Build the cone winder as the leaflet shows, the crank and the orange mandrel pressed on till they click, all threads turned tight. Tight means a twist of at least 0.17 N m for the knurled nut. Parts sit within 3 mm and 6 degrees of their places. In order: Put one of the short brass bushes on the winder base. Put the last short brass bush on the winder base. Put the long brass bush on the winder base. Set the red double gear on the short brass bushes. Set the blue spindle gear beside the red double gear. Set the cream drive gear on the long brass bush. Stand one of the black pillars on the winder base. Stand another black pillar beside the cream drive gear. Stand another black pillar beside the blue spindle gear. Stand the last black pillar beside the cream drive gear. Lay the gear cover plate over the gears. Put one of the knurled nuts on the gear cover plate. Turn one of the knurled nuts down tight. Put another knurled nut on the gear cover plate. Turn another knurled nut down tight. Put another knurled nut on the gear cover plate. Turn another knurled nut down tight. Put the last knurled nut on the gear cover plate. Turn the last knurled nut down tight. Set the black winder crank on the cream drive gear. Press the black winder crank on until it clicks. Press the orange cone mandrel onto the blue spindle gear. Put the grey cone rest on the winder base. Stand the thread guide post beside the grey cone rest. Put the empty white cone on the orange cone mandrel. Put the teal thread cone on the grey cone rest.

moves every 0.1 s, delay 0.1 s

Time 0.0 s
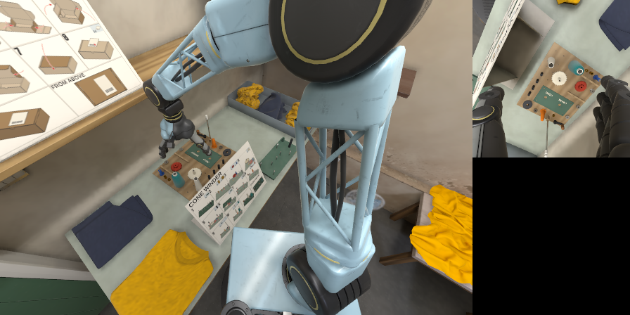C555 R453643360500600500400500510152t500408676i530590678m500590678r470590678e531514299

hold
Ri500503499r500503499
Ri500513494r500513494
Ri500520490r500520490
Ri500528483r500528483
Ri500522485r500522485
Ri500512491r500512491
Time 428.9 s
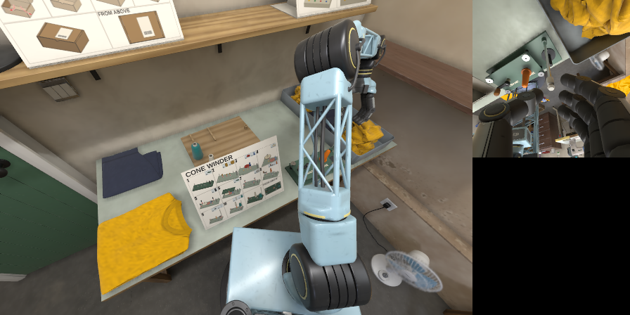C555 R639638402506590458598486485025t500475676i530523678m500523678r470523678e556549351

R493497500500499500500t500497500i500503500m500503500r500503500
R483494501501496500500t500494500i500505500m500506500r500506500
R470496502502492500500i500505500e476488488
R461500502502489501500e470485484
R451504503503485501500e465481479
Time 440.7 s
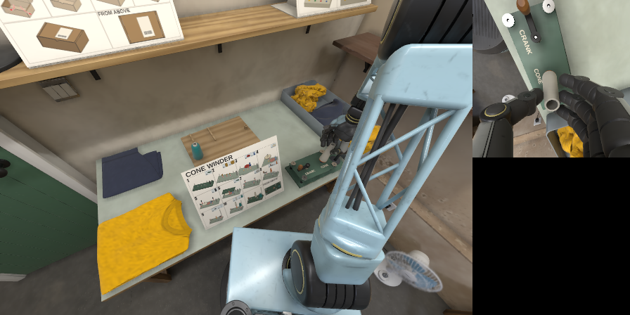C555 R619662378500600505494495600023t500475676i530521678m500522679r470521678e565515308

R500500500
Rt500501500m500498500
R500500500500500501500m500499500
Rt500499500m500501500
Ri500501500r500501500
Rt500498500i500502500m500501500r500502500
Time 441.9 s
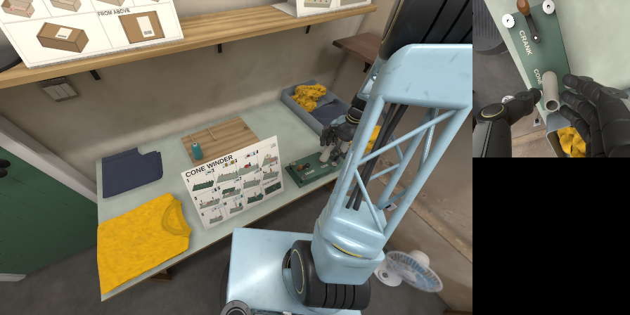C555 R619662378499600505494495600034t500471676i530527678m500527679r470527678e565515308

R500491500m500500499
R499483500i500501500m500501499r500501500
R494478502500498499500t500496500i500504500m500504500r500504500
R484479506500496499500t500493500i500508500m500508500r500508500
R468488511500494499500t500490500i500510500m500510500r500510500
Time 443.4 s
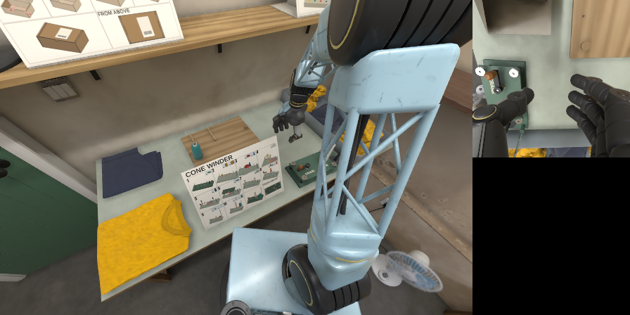C555 R564656397503600506456496590058t500459676i530540678m500540678r470540678e546514304

R445504514501489499500
R445504512501489499500
R444504508501489499500
R443504504501489499500
R443503501502489499500e477505499
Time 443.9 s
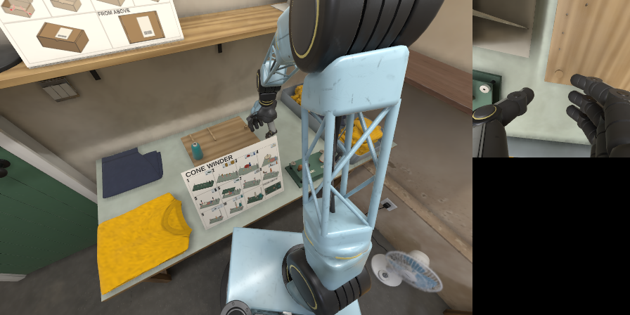C555 R535658404505600508439496579058t500459676i530540678m500540678r470540678e537517308

R443504497502489499500
R443504495501489499500
R444504493501489499500
R444504492501489499500
R443504491502489499500
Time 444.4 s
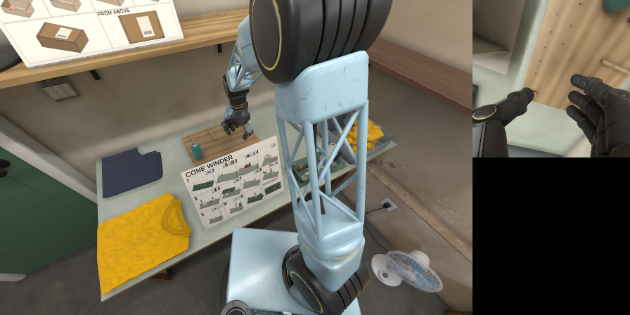C555 R506660402505599511425497566058t500459676i530540678m500540678r470540678e525519307

R444504492502489500500
R444504491501489500500
R444504491501489499500e476508497
R443504491502489499500e474509497
R445505491502490500500e476510497
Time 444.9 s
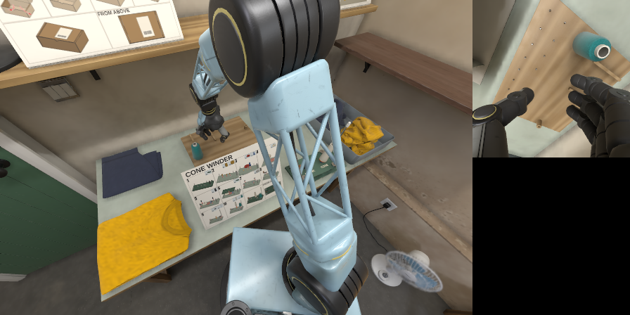C555 R476663398505599514413497549058t500459676i530540678m500540678r470540678e514523306

R453504493501491500500
R460505494501492500500
R469505495501494500500
R479505496501496500500
R488504498
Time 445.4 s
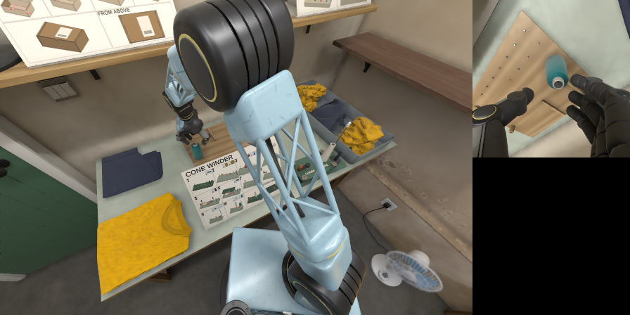C555 R455665395504598517407497537058t500459676i530540678m500540678r470540678e504527306

R493503499
hold
hold
hold
hold
hold
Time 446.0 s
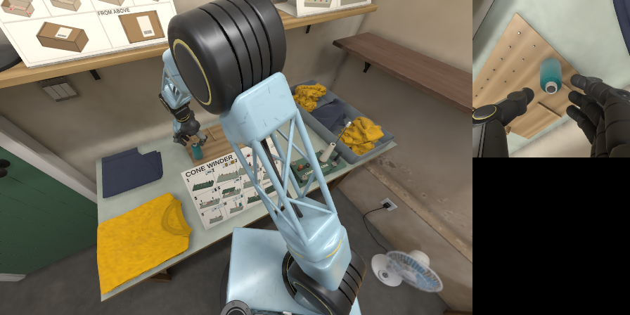C555 R452666394503598517407497536058t500459676i530540678m500540678r470540678e501529306

R500505500
R500511500
R500520500
R500524501501500501500
R500522500
R500517500
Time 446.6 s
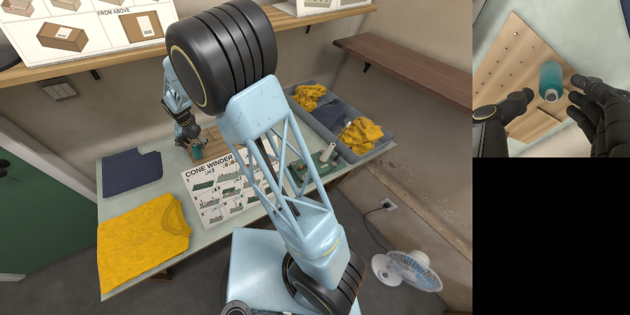C555 R452673395503598518407496536058t500459676i530540678m500540678r470540678e499531308

R500510499
R501505500
R501502500
hold
Rt500503500i500498500m500498500r500498500
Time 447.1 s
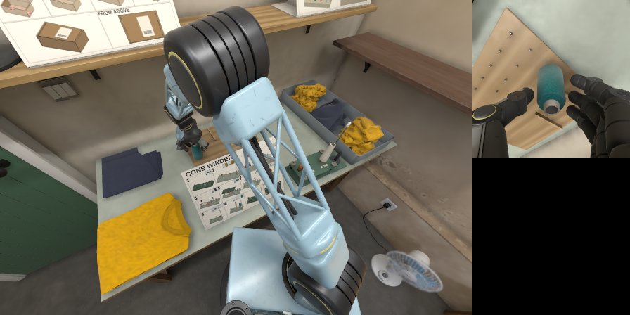C555 R452679395503598518407496536058t500459676i530540678m500540678r470540678e498533310

Rt500506500i500495500m500495500r500495500
Ri500495500m500495500r500495500
Rt500506500i500495500m500495500r500495500
Rt500505500i500495500m500495500r500494500
Rt500502499i500499500m500499500r500499500
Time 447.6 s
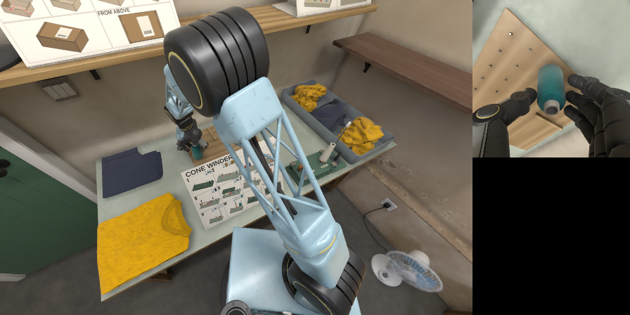C555 R452679395503598518407496536047t500464676i530534678m500534678r470534678e498534310

Rt500507498i500497499m500497499r500497499
Rt500512496i500495498m500494498r500495498
R500499500t500515496i500493498m500492498r500493498
R500496500t500512497m500491498
R501492500i500496500m500488498
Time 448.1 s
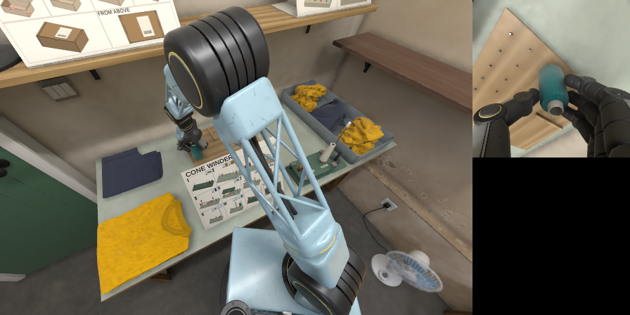C555 R452679395503598518407496536042t500471675i530528676m500535678r470527677e498534310

R504485500t500507498m500489498
R510479500t500504500i500501501m500490499r500500501
R523475502500498500500t500502500i500502501m500491499r500502501
R536477504500496500500t500501500i500503501m500492499r500503501
R547480505499495500500t500501500i500503501m500494499
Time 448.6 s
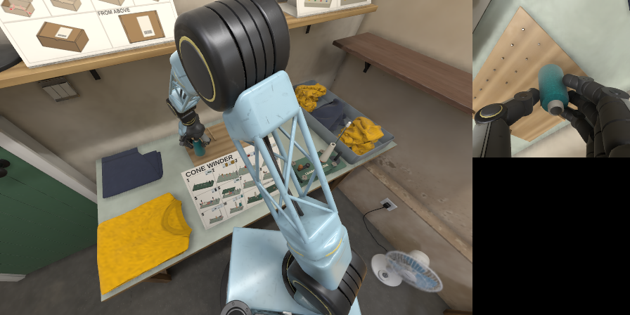C555 R459669395502598518406496534042t500470676i530527677m500535679r470527677e503529308

R552484505499495500500t500501500r500502501e531483496
R554487505500496500500t500501500r500502501
R555489505500496500500i500502500m500495499
R556489506500495499500t500501499
R556489506499495499500m500496499r500501500
